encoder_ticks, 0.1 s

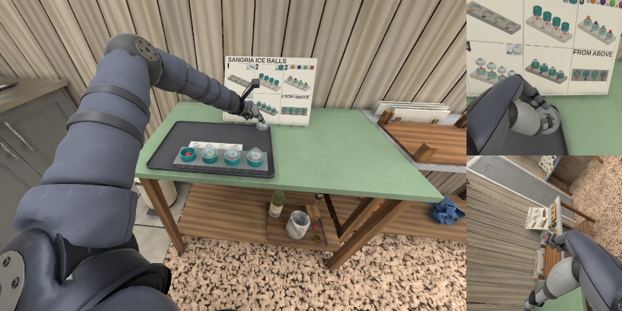R joints 55 73 11 137 60 -95 148, 421 -356 428, 89 45 7, 45 -85 -29, 96, tips 15 -12 123, 21 106 124, 4 106 125, -13 107 122, -28 104 102. L joints -57 147 18 76 63 -3 136, 751 325 73, 43 -54 -72, -79 -62 0, 5, tips 15 -31 125, 16 -59 126, 7 -44 65, -10 -40 58, -21 -41 52. Torso joints 527. Base. Head 34 41. Camera 120 47 447, 63 43 -65, 56 -83 0
2672,2874,2174,3609,2727,967,3733,96,15,-12,123,21,106,124,4,106,125,-13,107,122,-28,104,102,1402,3717,2258,2908,2761,2011,3592,5,15,-31,125,16,-59,126,7,-44,65,-10,-40,58,-21,-41,52,527,0,0,2048,2436,2511

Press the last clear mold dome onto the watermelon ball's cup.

2673,2875,2174,3609,2727,968,3733,96,15,-12,123,21,106,124,4,106,125,-13,107,122,-28,104,102,1429,3705,2274,2914,3095,1986,3245,0,15,-39,123,17,-50,124,7,-44,65,-10,-42,58,-21,-41,53,527,0,0,2048,2435,2511
